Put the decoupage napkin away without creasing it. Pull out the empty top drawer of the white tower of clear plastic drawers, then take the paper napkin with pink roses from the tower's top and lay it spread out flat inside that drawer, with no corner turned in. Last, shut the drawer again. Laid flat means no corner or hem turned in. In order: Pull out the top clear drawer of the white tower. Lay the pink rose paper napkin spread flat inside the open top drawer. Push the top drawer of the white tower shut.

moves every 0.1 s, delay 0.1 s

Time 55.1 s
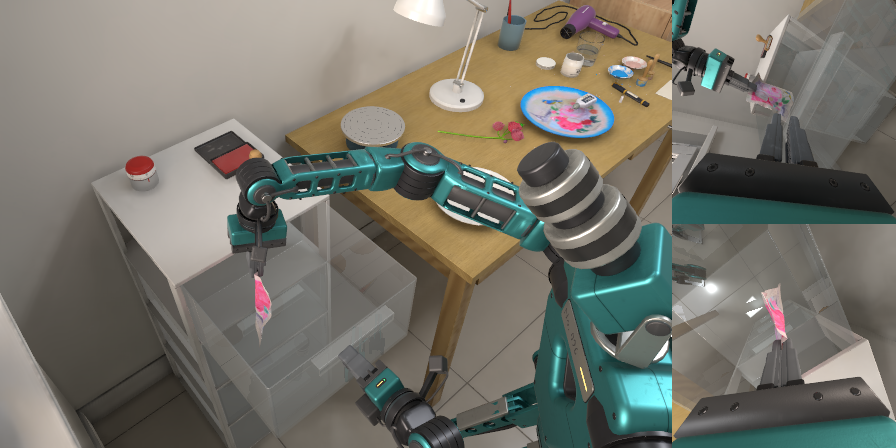C546 R464701409486599497404486474002e540661436 L508706368442525577530595493008e563739274

R489517507499512503500 L502521506495498515500
R488519508500512503500 L501517505496498512500
R488520508500511503500 L501512504497499508500
R489519509500509503500 L501506502
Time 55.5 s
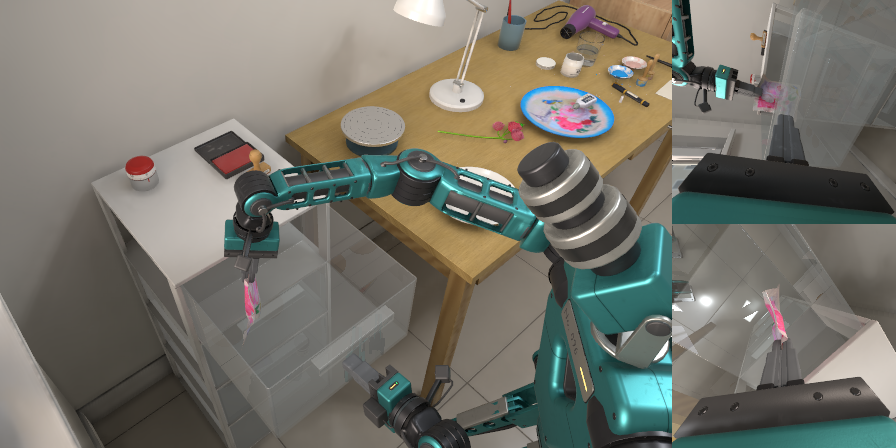C546 R459709413481598499402481492002e539665436 L509713371436518575512598487000e571744274

R489518510500508503500
R489517508500507503500 L500500500500500500500
R490515507500506502500
R492512507500504501500
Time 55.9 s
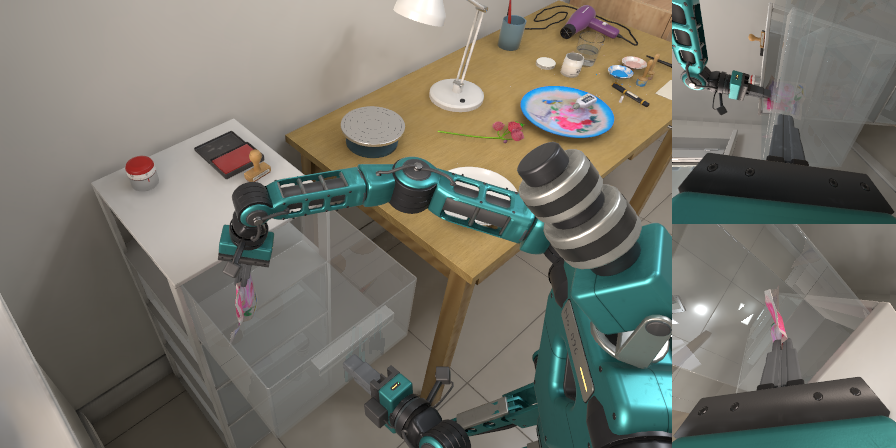C546 R454717416478598501403478503002e538669434 L509714371436518575512598487000e572744274

R493509507500503502500
R494508505
R495506504500502501500
R496504503
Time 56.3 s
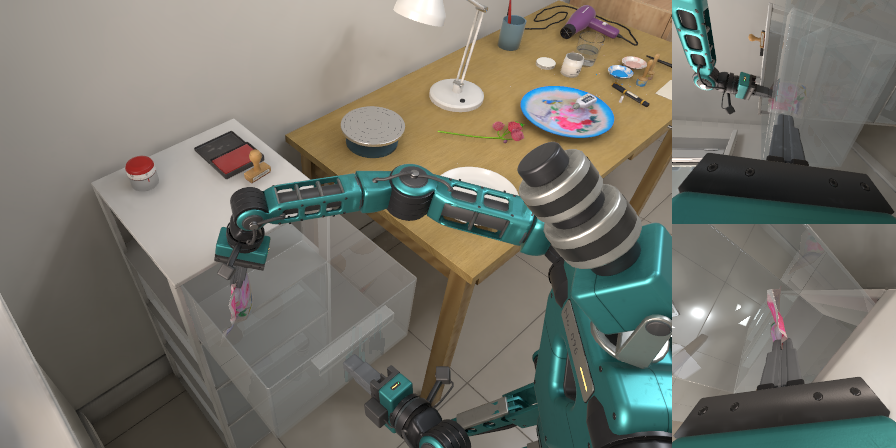C546 R452720419476597502403476507002e537671433 L509714371436518575512598487000e572744274

R498503502
R499502502
R499501501
hold
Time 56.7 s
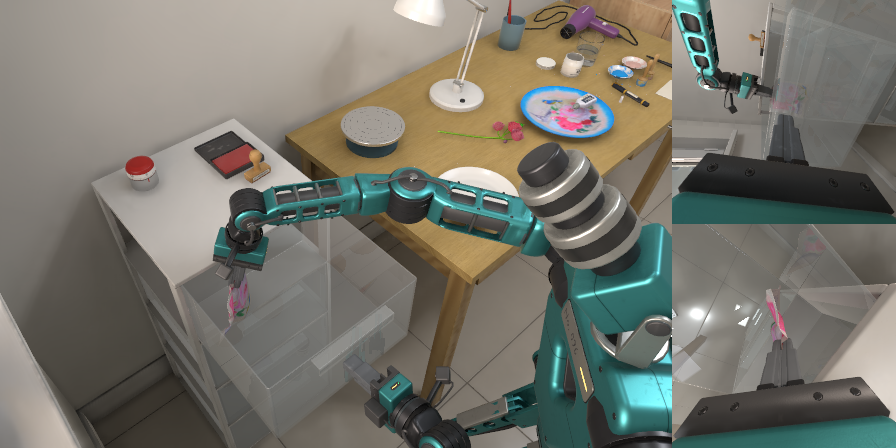C546 R451721420476597502403476507002e537671432 L509714371436518575512598487000e572744274

hold
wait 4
Re500494499
hold
Re501490498
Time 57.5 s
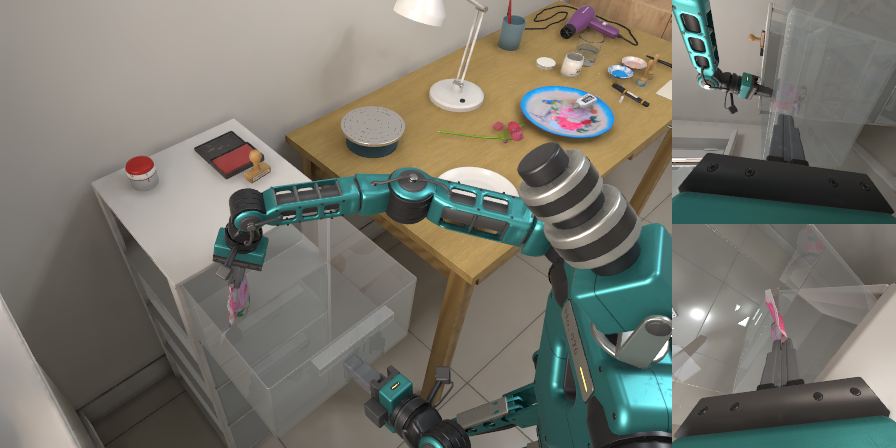C546 R451721420476597502403476507002e537670432 L509714371436518575512598487000e572744274

hold
Re501492498
hold
hold
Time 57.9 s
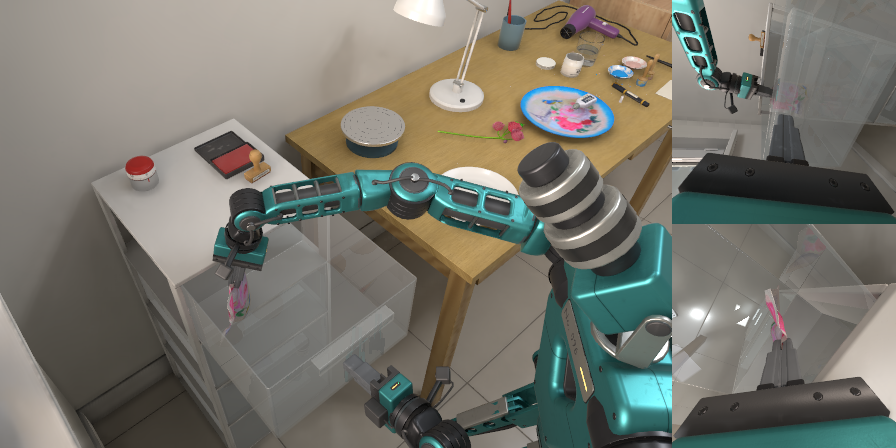C546 R451721420476597502403476507002e537667431 L509714371436518575512598487000e572744274

hold
hold
R506502500500500501500
R513504499500500502500
R521506499500501503500 L500500500
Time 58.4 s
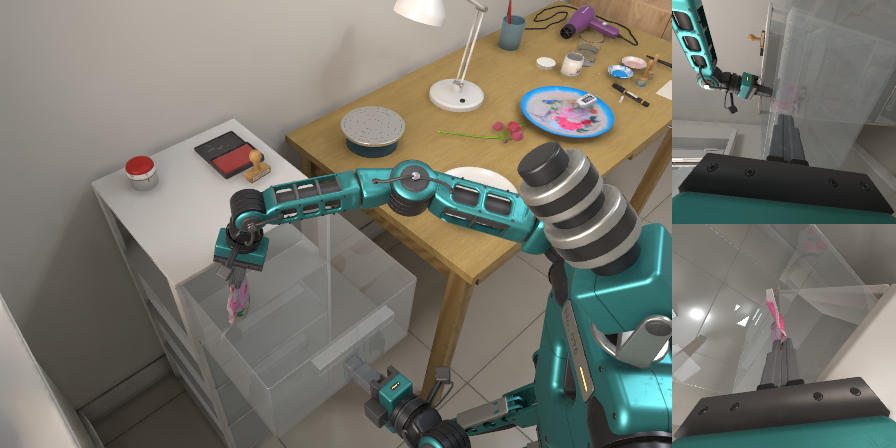C546 R453722420475597502403475507002e539665437 L509714371436518575512598487000e572744274

R527508498501501504500
R530510498500500505500e520486533
R529512498500499504500e519488526
R527513498500500504500
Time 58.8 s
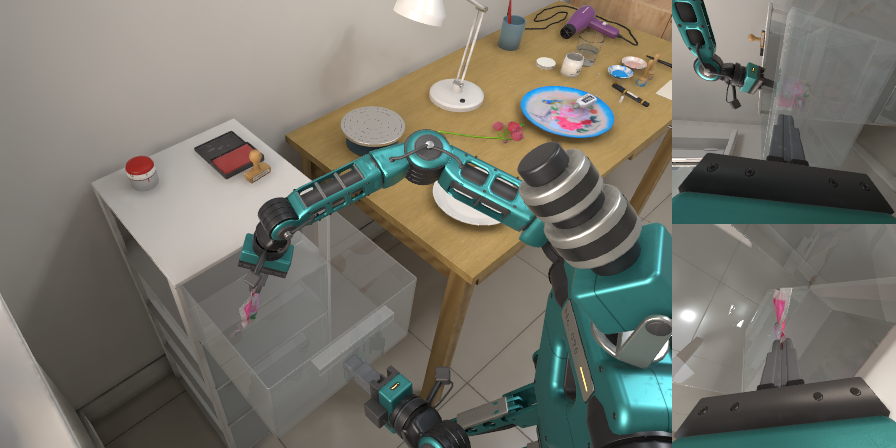C546 R464726419468595503406468507002e548659451 L509714371436518575512598487000e572744274

R524514497500500504500
R523516497500500505500
R521517498500500505500
R520517499500500504500e509506514
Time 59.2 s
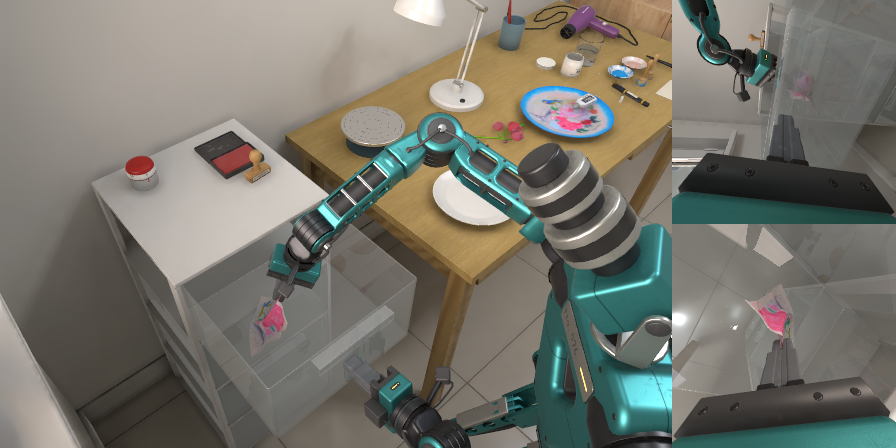C546 R475732418461592503408461507002e553658458 L509714371436518575512598487000e571744274

R518517499501500504500e508512514
R516517498501500504500e506512511
R514517498500500504500e506514511
R514518499500500504500e506517511
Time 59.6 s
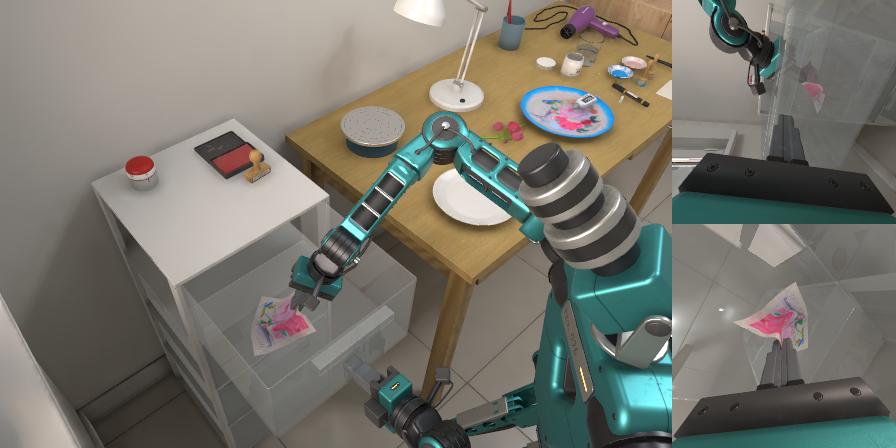C546 R483740417455589504411455506002e556663464 L509714371436518575512598487000e572744274

R513518500500500504500
R511516499500500503500
R510514499500500502500
R508511500500500502500
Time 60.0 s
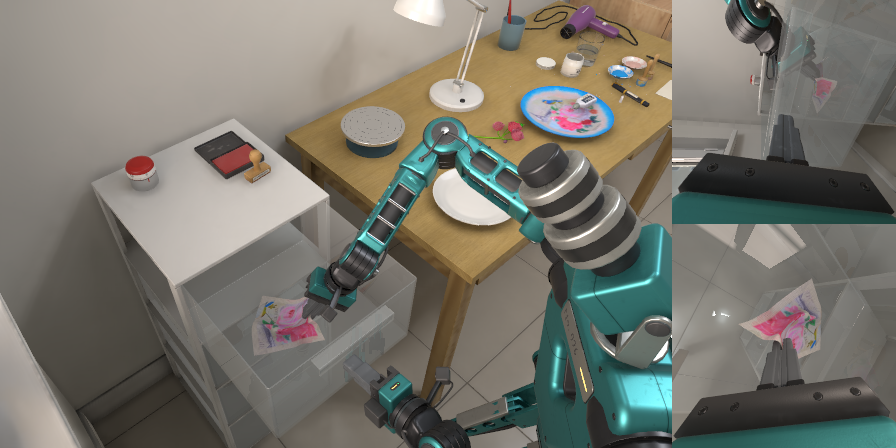C546 R489748417451587504413451506002e558668466 L509714371436518575512598487000e571744274

R505507500
R503504500
hold
hold
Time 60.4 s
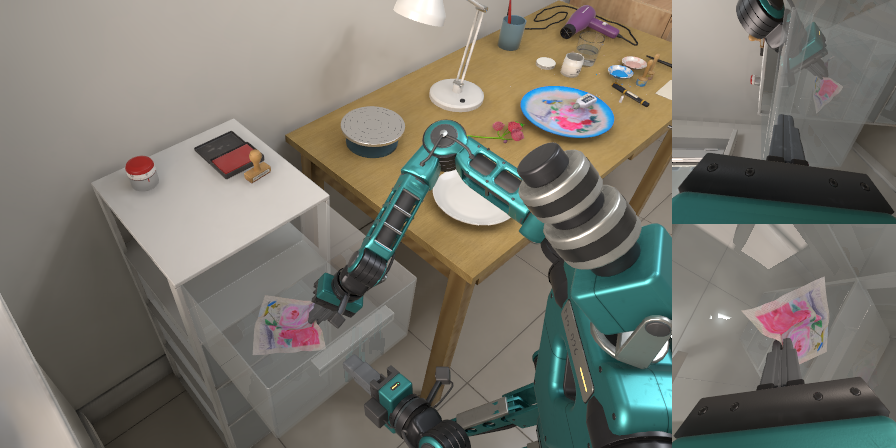C546 R491750417450586504414449506002e558670467 L509714371436518575512598487000e571744274

hold
hold
R499500500500500501522
hold
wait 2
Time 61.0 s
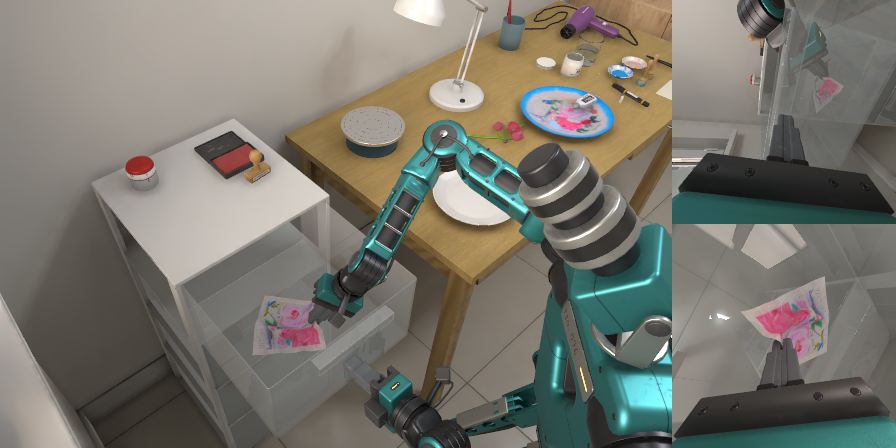C546 R490750417449586504414449506007e558670467 L509714371436518575512598487000e571744274

hold
hold
R501499500
R503497500500500499500
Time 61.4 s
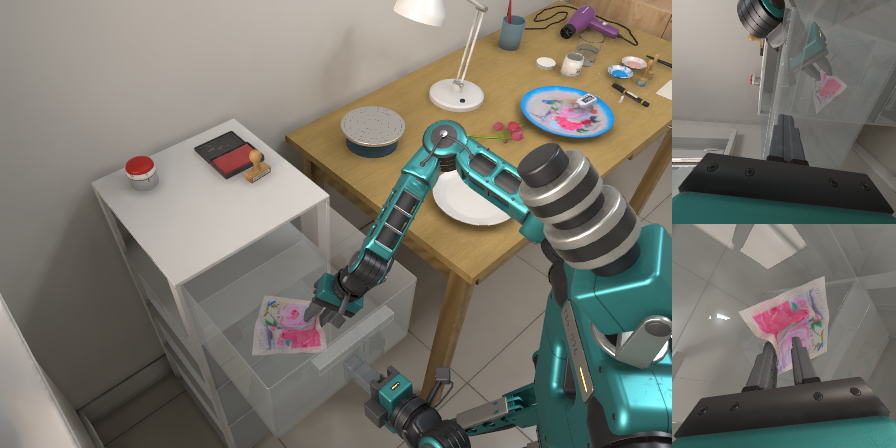C546 R490750417449586504414449506024e558670467 L509714371436518575512598487000e571744274

R505494500500500497500
R507491499500500496500
R509488499500500496500
R509483499500500496500
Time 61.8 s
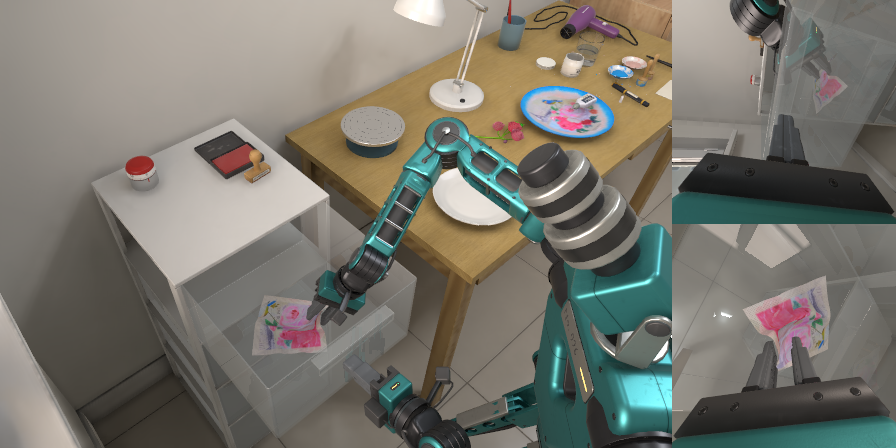C546 R493747417453588504412453506024e560667468 L509714371436518575512598487000e571744274

R508478499500500495504
R506472499500500496500
R505466500500500498510e509483503
R504459502500500500500e513481505
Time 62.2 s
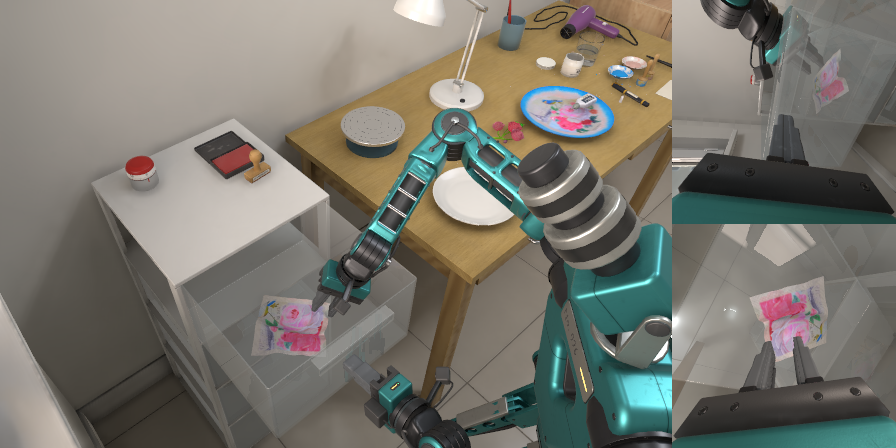C546 R496736416458591504410458507032e563661469 L509714371436518575512598487000e572744274

R504454504500500502506e516483506
R504452506500500503500e518485507
R505450506500500504506e519486507
R507450507500500505500e520488508
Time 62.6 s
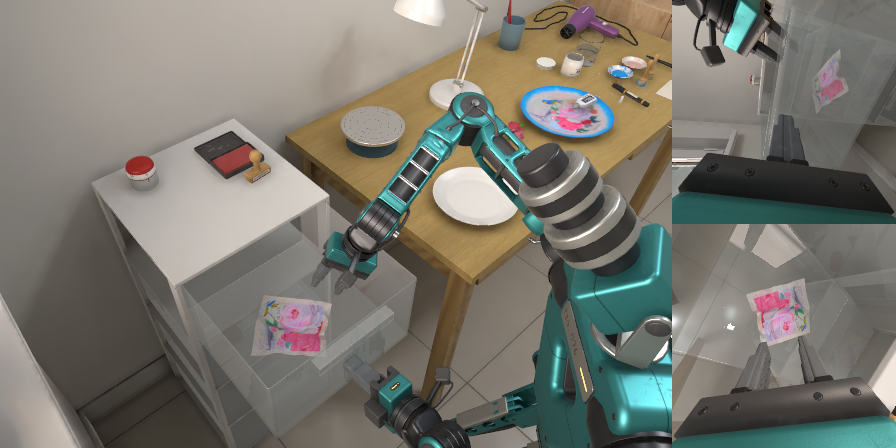C546 R498715418455589503411454506045e571654473 L509714371436518575512598487000e571744274

R510452508501500506506e521490508
R515457508501500506500e523493509
R517464507500500506503
R514473505500500505500
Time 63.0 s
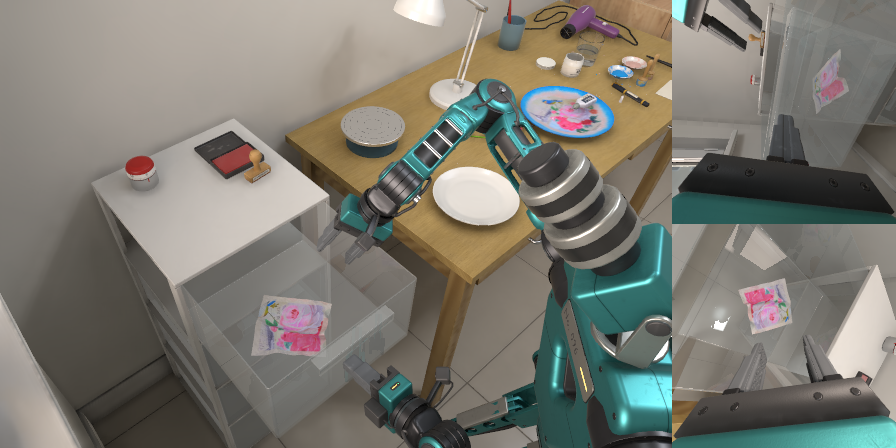C546 R504695422447584504416446506055e582651477 L509714371436518575512598487000e572744274

R510483502501500503500
R506491501
R503496501500500501500
hold
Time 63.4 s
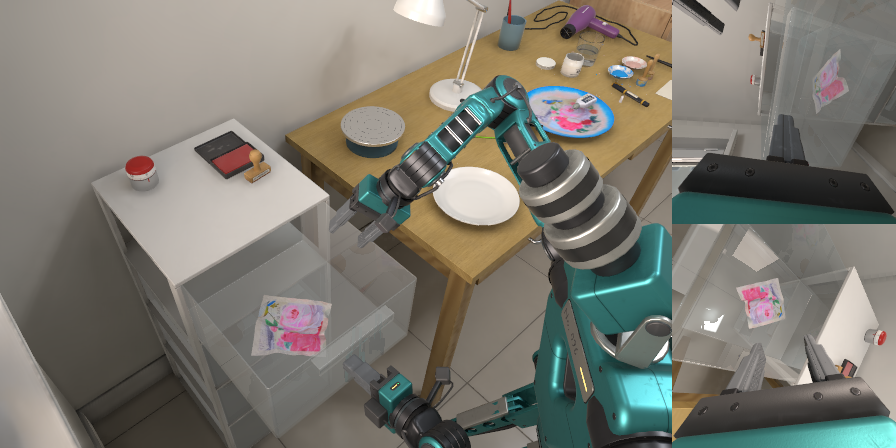C546 R508688423443582504418443506055e585651478 L509714371436518575512598487000e572744274

hold
R497505499499505499500
R494511498497509497500
R492516496496512496500
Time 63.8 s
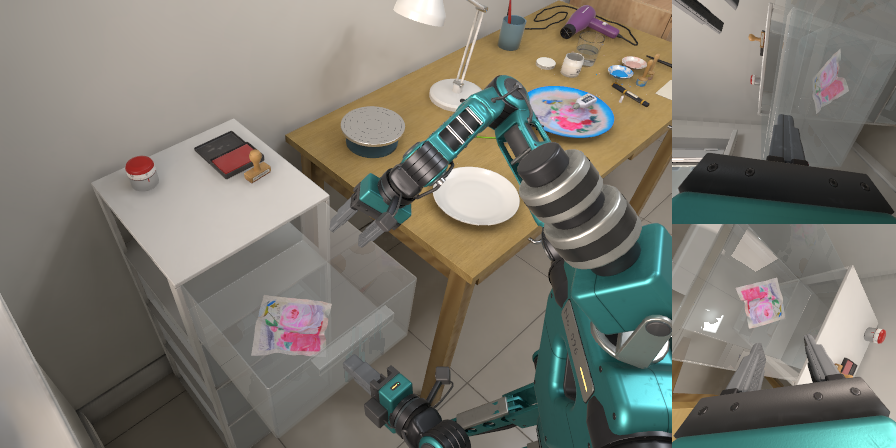C546 R507689423444582506418443510055e582650477 L509714371436518575512598487000e572744274

R491519496495515496500
R489520496494516495500
R489520495494517495500e481494487
R490519495494517495500
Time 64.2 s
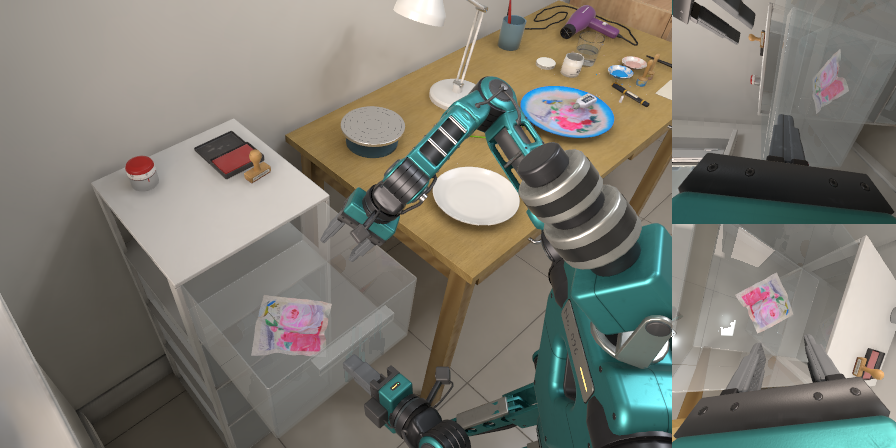C546 R503698421452587511419451534055e574648472 L509714371436518575512598487000e572744274

R490519495495516495500
R490520496495516496500 L500500500
R490520495494517496503
R491519495494517495500
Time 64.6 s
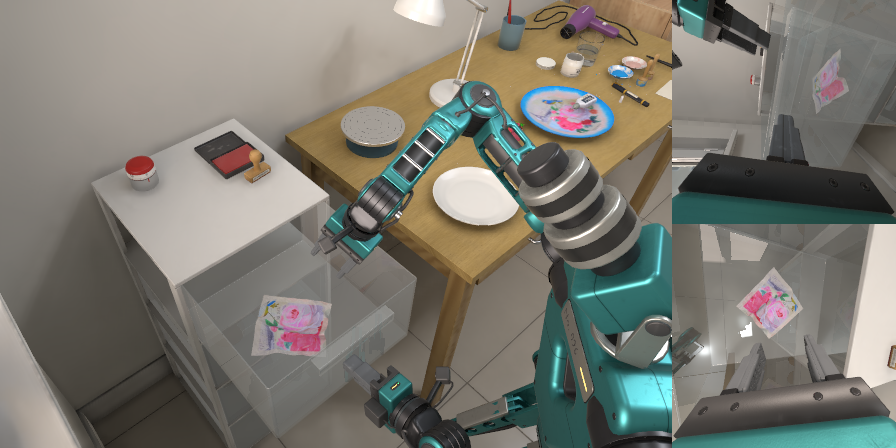C546 R498706419462591515428461557055e565649466 L509714371436518575512598487000e572744274

R490520495494516495500
R490521495495516495500
R491522495495516495500
R492523495494516496500
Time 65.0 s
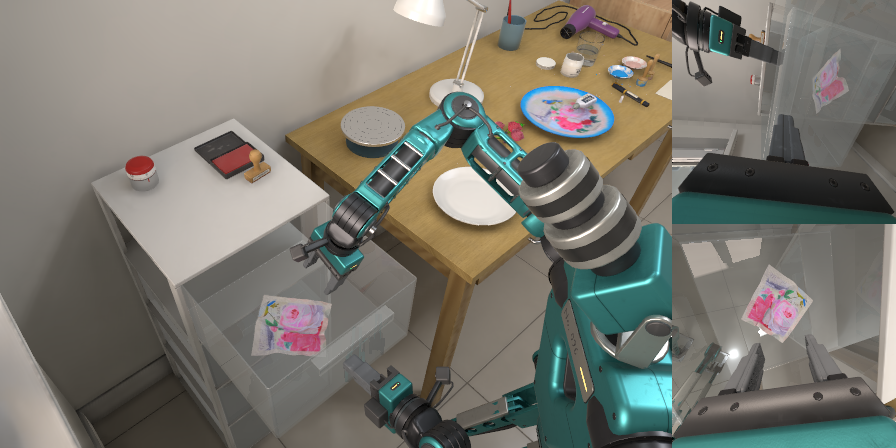C546 R494716416474595515443472577058e557652460 L509714371436518575512598487000e572744274

R493525495494516496500
R493527495494516495500e486511489
R494529496494517495500e488510490
R495530497495517496500e489514492
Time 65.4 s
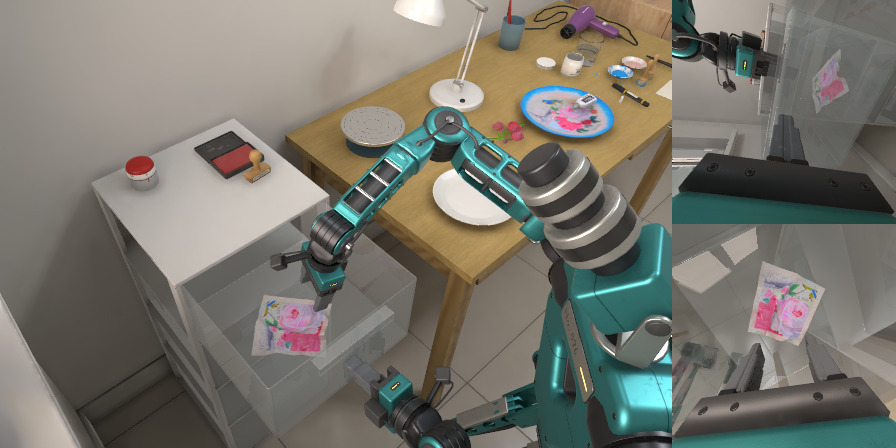C546 R491727414484598511463483591058e551657456 L509714371436518575512598487000e572744274

R496532497495516496500
R497532497494516495500
R496532497494516495500
R497532497495514496500
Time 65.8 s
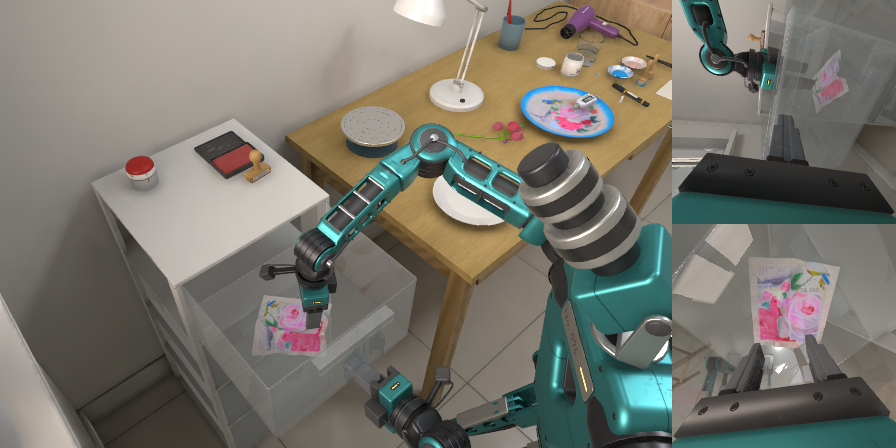C546 R489742413494600506487493599058e547666453 L509714371436518575512598487000e572744274

R498532498496512497500
R499527499497509498500
R500520500498506499500
R500510500
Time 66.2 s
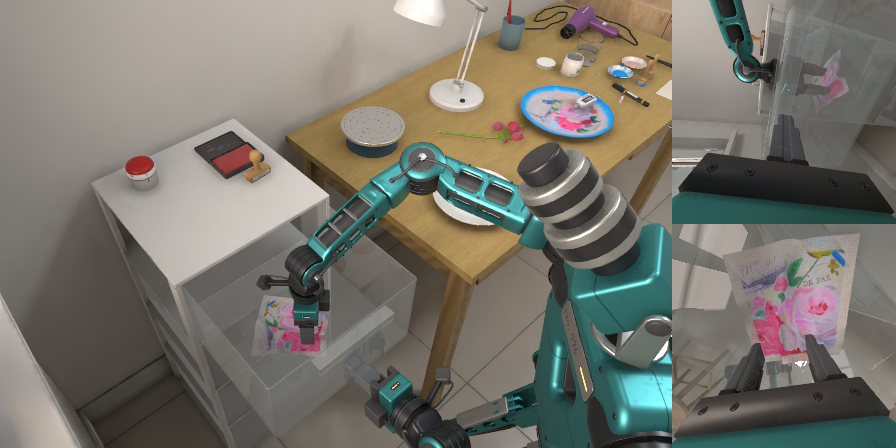C546 R488755412499600501504499600058e545673451 L509714371436518575512598487000e572744274

hold
R500500500500500500500
R500500500
R500501500
R500504500
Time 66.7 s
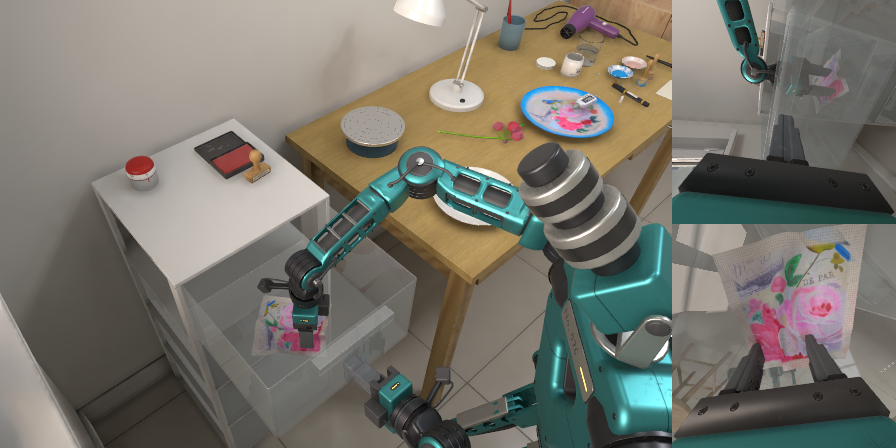C546 R488756412500600500506500600058e545674451 L509714371436518575512598487000e572744274

R500508500
R500508500
R500506500
R500503500
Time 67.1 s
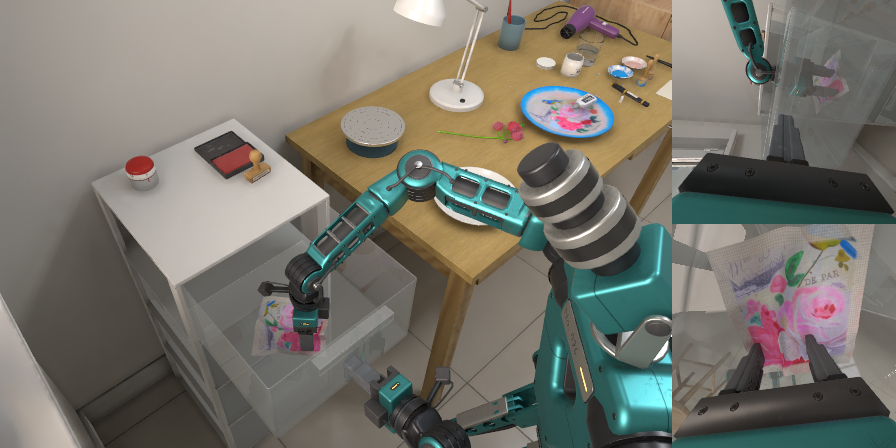C546 R488760412500600500505500600058e544676450 L509714371436518575512598487000e572744274

R500502500
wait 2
R500502500500500500504
R500502499500500500508
hold
R500503498500500500507
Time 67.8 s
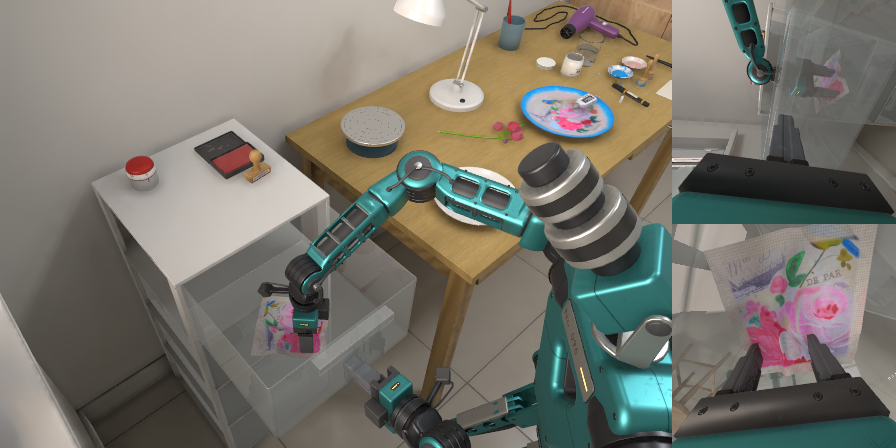C546 R488760412499600500505500600066e544676450 L509714371436518575512598487000e572744274

R500503498
R501503498500500499503
R501503497
R501503497500500500504
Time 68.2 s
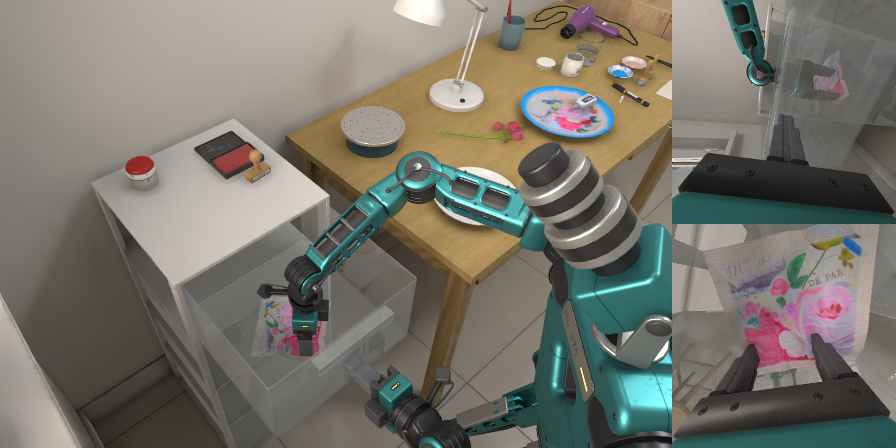C546 R488760411500600500505500600073e544676449 L509714371436518575512598487000e572744274

hold
R500503498
R500503497
R501503497
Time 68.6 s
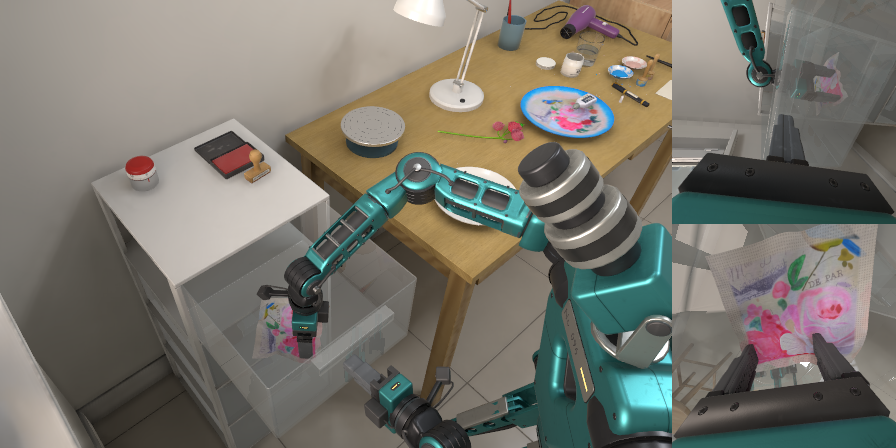C546 R488760410500600500505500600077e543676449 L509714371436518575512598487000e572744274

hold
hold
hold
R501500500
R501496500
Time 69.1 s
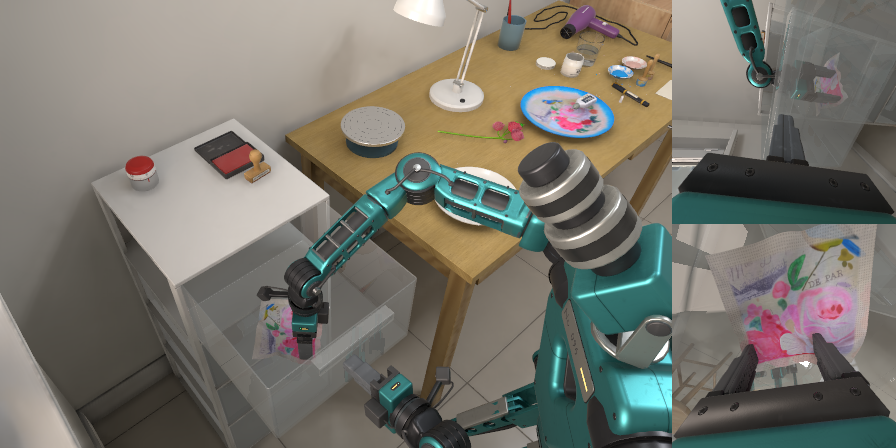C546 R488760409500600500505500600077e543676449 L509714371436518575512598487000e572744274

R500490500
R500485500
R500479500
R500475500e502484501
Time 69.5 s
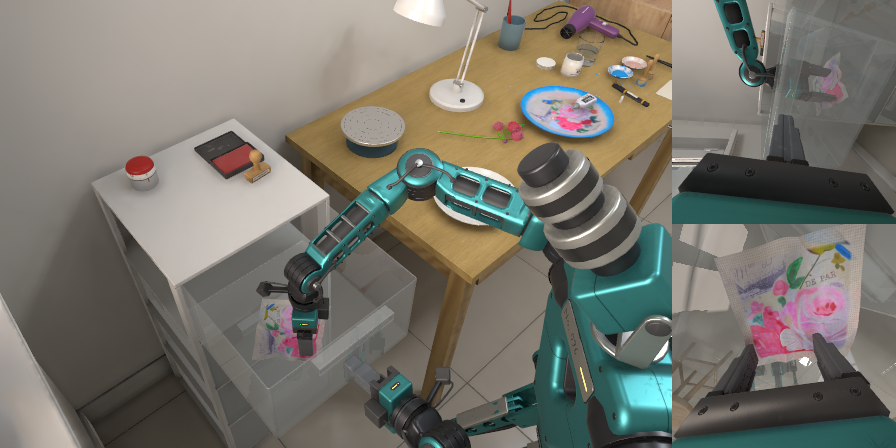C546 R488753409500600500505500600077e544673450 L509714371436518575512598487000e572744274

R500474500
R500477500
R500482500
R500489500
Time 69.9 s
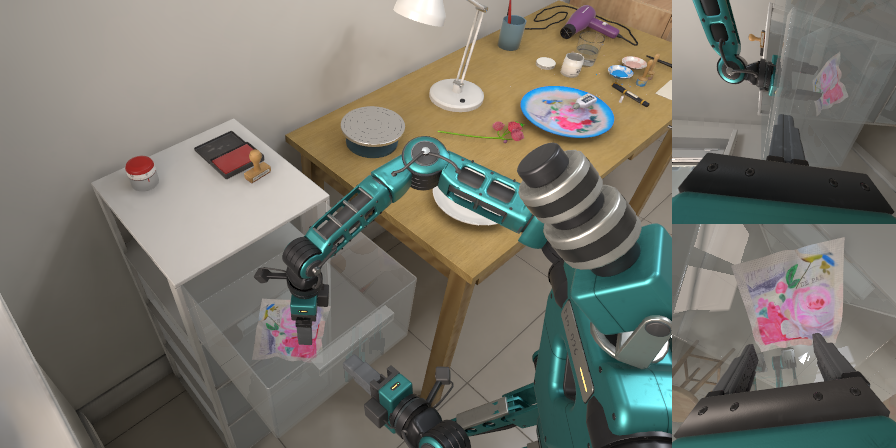C546 R488743409500600500505500600077e545667451 L509714371436518575512598487000e571744274

R500495500
hold
hold
R500488500500500501500
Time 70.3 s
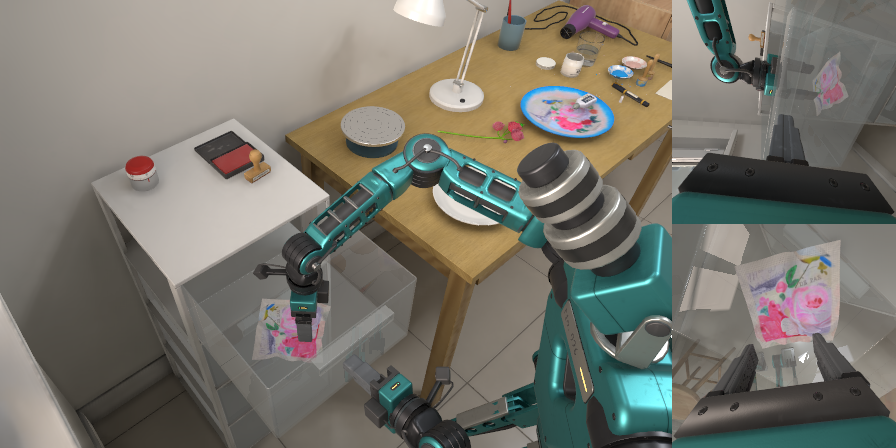C546 R488742409500600500505500600077e546666451 L509714371436518575512598487000e571744274

R501473501500500502500
R502460502500500504500
R503453503501500505500
R505449503501500505500
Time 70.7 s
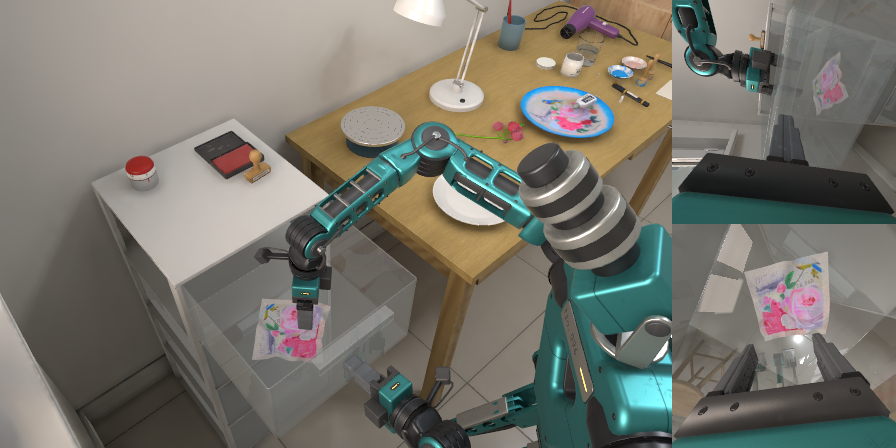C546 R489725410494600501505500600077e550658454 L509714371436518575512598487000e571744274

R508449505500500507495
R514453508500500510500e527476519
R521456511501500514492e534479524
R526461512501500516500 L499501501
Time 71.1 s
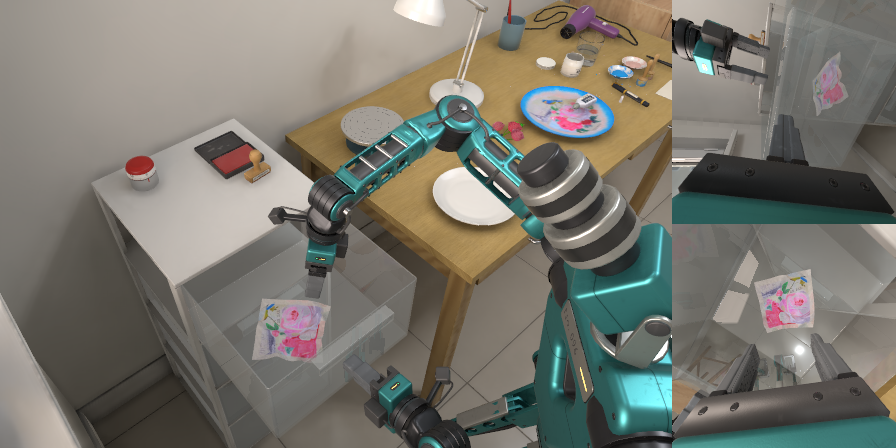C546 R495704414478598501505500600067e562649463 L509714371436518575512598487000e572744274

R528465514501500517495 L497502503
R528468514501500517500 L496501505
R527471513501500515500 L496500505e495498504
R521478510501500511500 L496500504e495498503
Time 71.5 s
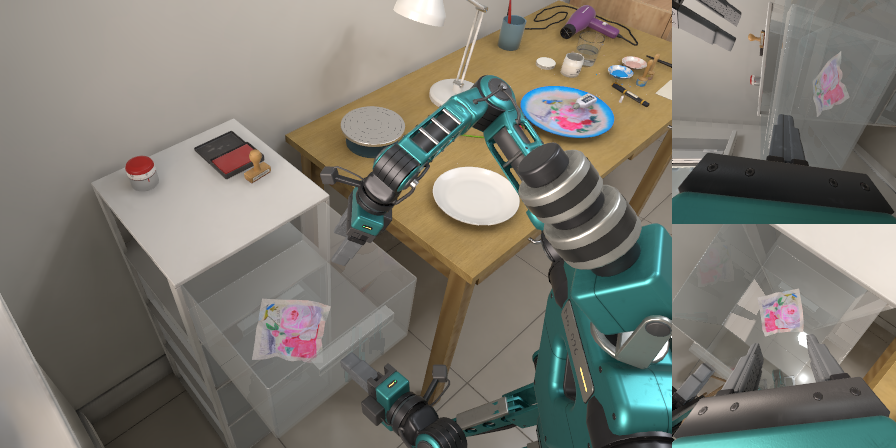C546 R508689420453588503505500600062e580648475 L507714373436518575512598487000e570744275

R513485507501500508500 L497500503e497499503
R506493504 Le499500502
R502498501500500501500
hold
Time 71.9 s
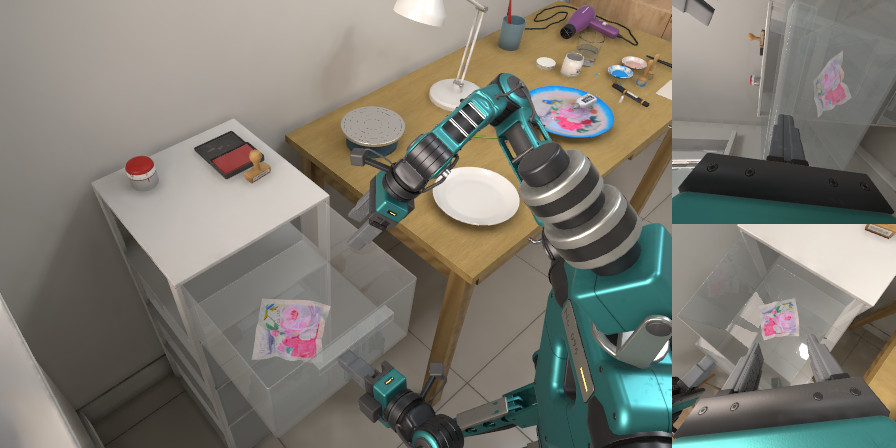C546 R511685421447584503505500600062e585650478 L507714373436518575512598487000e570744276

hold
L494501507
L488501514
L482501521
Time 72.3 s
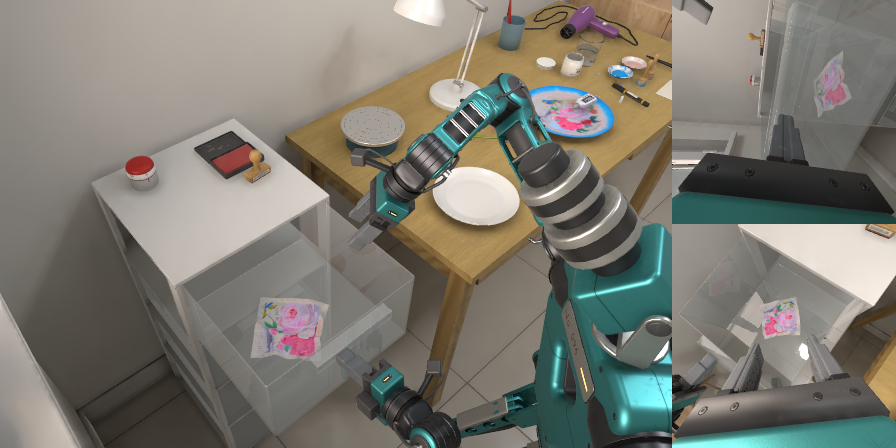C546 R511685421447585503505500600062e585650478 L504714376436517575512598487000e568744279

L479501525
L477501527
L476501527e481493525
L476501527e482491524
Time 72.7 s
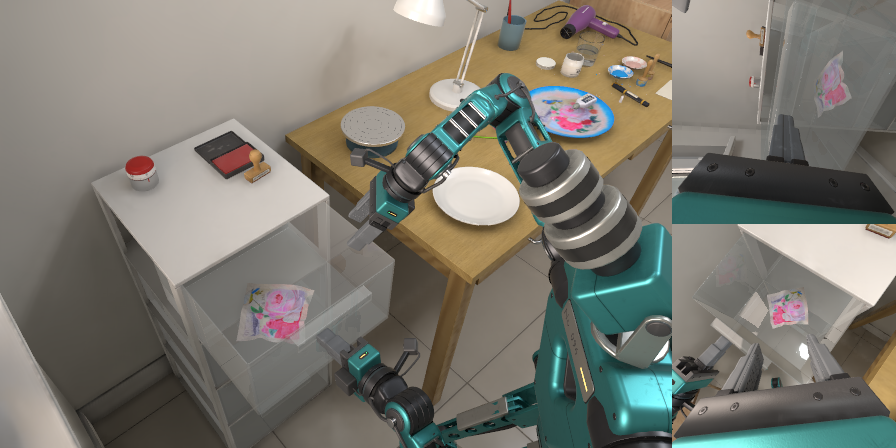C546 R511685421447585503505500600062e585650478 L494714388436518575512598487000e560742290

L476501527e484490525
L476501527e485490525
L476501527e485489525
L476501526e486487525
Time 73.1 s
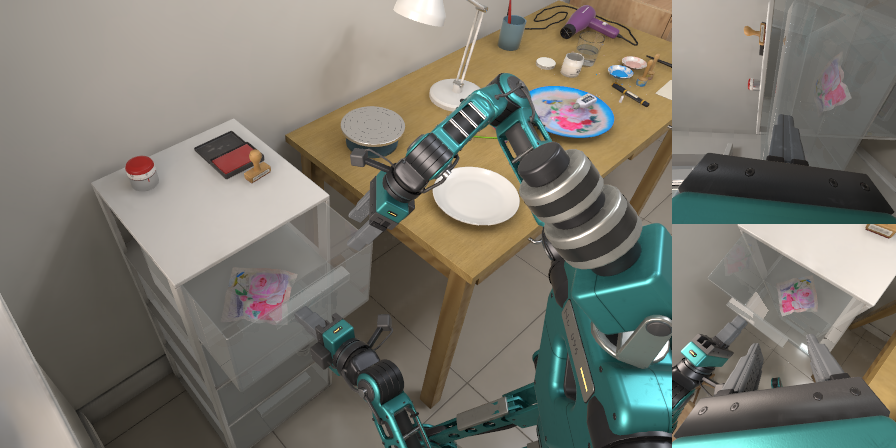C546 R511685421447585503505500600062e585650478 L484714400436518575512598487000e553737302

L477500526e487485525
L477500526e487484525
L477500526e488483525
L479500524e489482523
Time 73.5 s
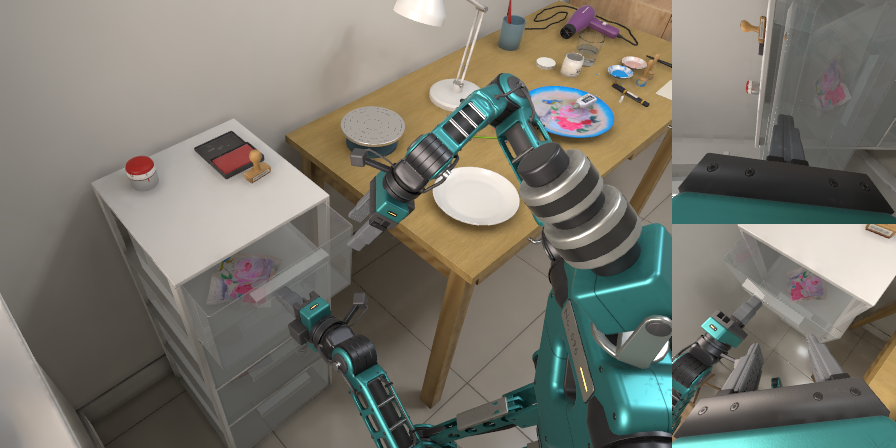C546 R511685421447585503505500600062e585650478 L474714412436518575512598487000e547730313

L481500521e491482521
L483500519e492483519
L484500517e493483518
L485500516e494482517
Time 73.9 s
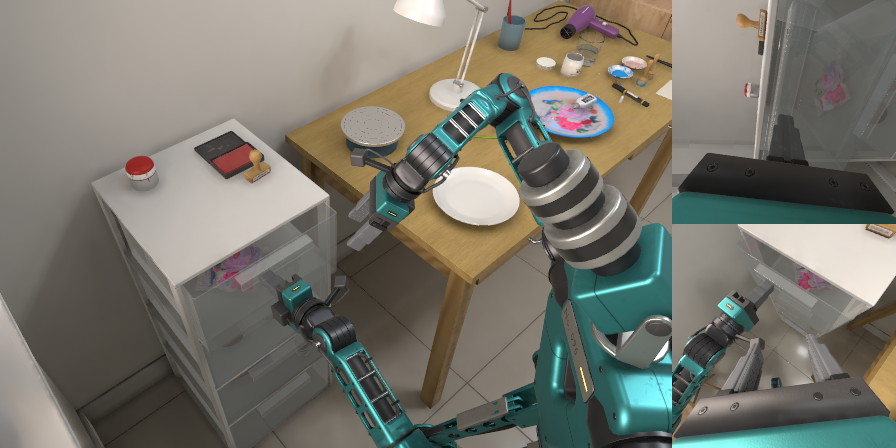C546 R511685421447585503505500600062e585650478 L466714421436518575512598487000e543722322

L486500514500499500500e495482516
L489501512
L490501510
L492501509
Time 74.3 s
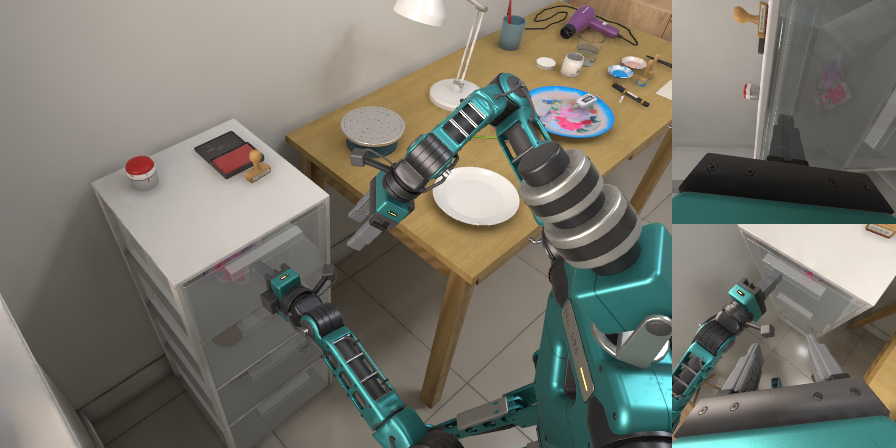C546 R511685421447585503505500600062e585650478 L461715427435518574512598487000e542715328

L494500508
L496499506
hold
hold
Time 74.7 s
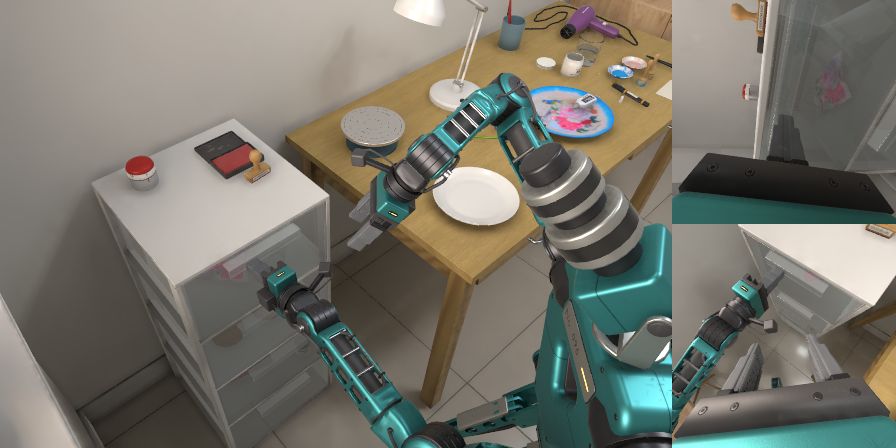C546 R512685421447585503505500600062e585650478 L460715427436518574512598487000e541713329

hold
L503498498
L510496490501500500522
R500500500 L518490480
L523484473500500500540
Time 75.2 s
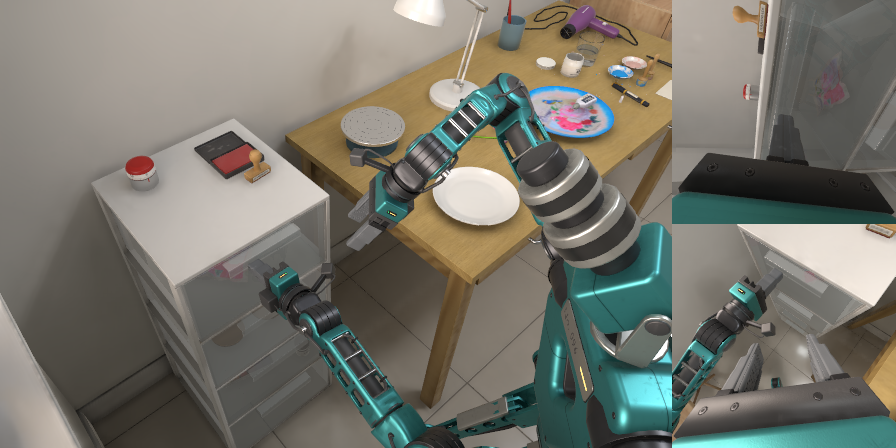C546 R511685421447585503505500600062e585650478 L463713424436518574512598487000e543719324

L523481473499500500540
L521481476500500500540e501512476
L516485482500500500540
L511490488500500500532
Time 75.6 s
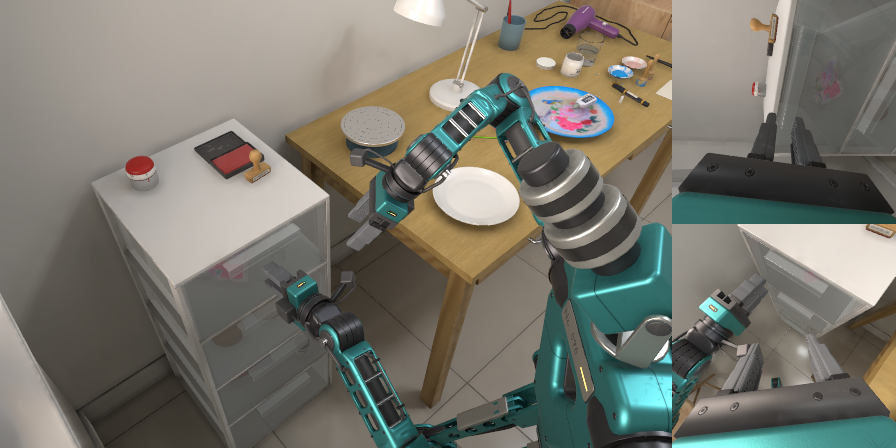C546 R511685421447585503505500600062e585650478 L472705413435518574512598487033e544725314

L506495493
hold
hold
hold
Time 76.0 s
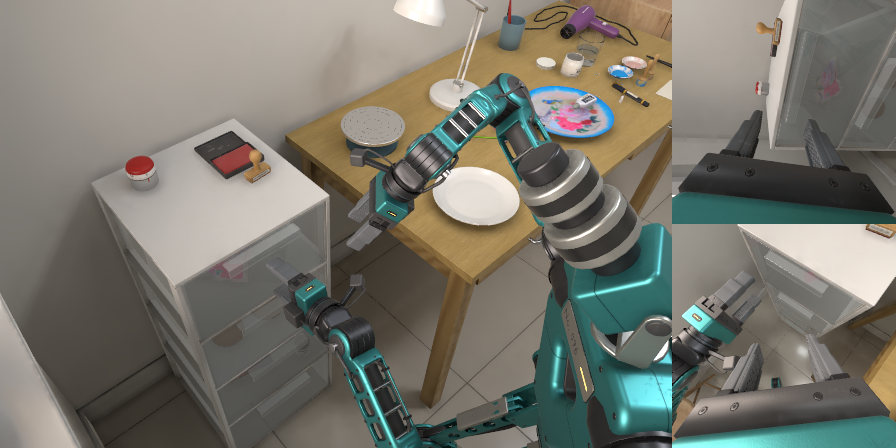C546 R511685421447585503505500600062e585650478 L474703411435518574512598487060e544726313

hold
hold
hold
hold
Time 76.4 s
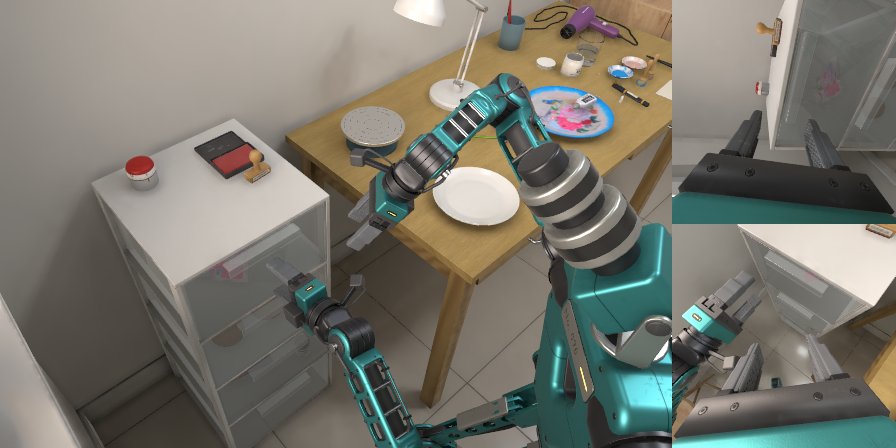C546 R511685421447585503505500600062e585650478 L474703411435518574512598487060e544726313

hold
hold
hold
hold
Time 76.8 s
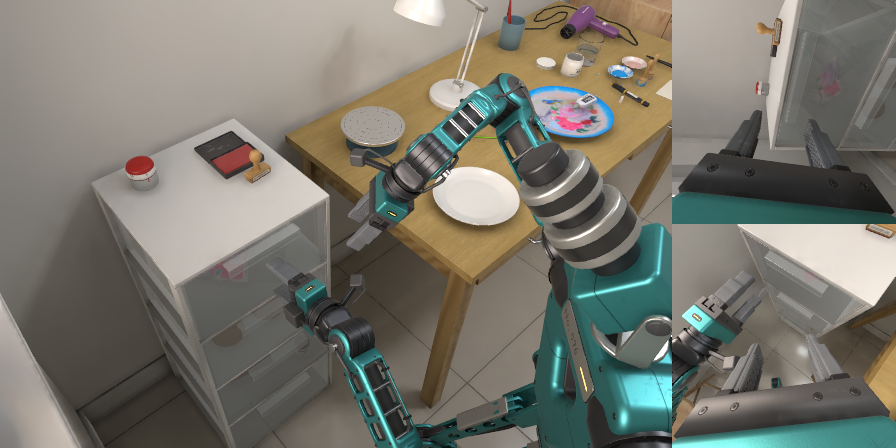C546 R511685421447585503505500600062e585650478 L474703411435518574512598487060e544726313

done
